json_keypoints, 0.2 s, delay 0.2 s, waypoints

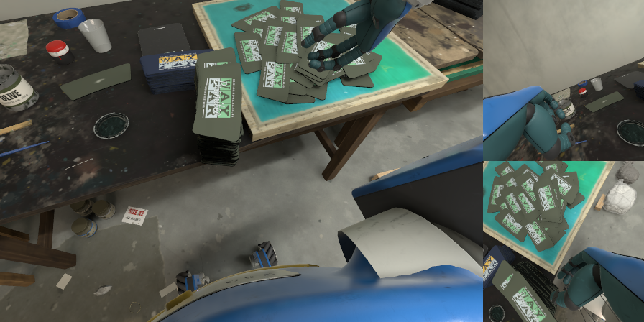R 425 -263 277, 34 80 -49, 3 -53 -85, 26, tips 15 26 125, 21 68 125, 4 68 125. L 516 333 212, 43 -19 -89, -87 -35 -35, 3, tips 17 -34 107, 18 -60 108, 6 -44 74. Base. Head -19 59. Camera 116 -22 520, 48 -17 -86, -33 -94 0
{"right": {"points": [384.3, -359.5, 335.5, 424.4, -250.8, 296.4, 426.0, -275.4, 257.2], "thumb": [14.9, 26.4, 124.6], "index": [21.0, 67.5, 125.4], "middle": [4.2, 67.9, 125.1]}, "left": {"points": [465.3, 355.3, 317.9, 506.2, 328.9, 207.6, 526.5, 337.0, 215.7], "thumb": [17.4, -33.5, 106.6], "index": [18.3, -60.2, 108.0], "middle": [6.2, -43.6, 74.4]}, "base": [0.0, 0.0, 0.000], "head": [-0.336, 1.031]}

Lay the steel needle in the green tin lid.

{"right": {"points": [386.8, -359.9, 285.7, 413.5, -244.4, 255.9, 409.3, -263.7, 213.7], "thumb": [14.7, 26.0, 124.7], "index": [21.0, 67.7, 125.4], "middle": [4.2, 68.3, 125.7]}, "left": {"points": [462.7, 348.5, 301.8, 499.6, 342.0, 187.2, 520.8, 349.4, 196.1], "thumb": [17.3, -33.6, 106.6], "index": [17.9, -60.0, 108.0], "middle": [6.1, -43.2, 74.5]}}
